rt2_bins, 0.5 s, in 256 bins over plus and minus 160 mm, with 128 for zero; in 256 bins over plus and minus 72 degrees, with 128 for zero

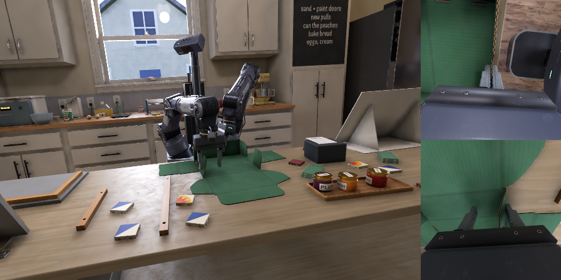R 626 -69 858, -14 2 -99, 1 -100 -2, 60. L 431 31 861, 4 -26 -97, -100 -1 -3, 3. Base. Camera 1424 -220 1142, -96 19 -22, 21 98 -6

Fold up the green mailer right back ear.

0 129 103 129 127 129 128 254 128 128 128 128 128 128 254 128 128 128
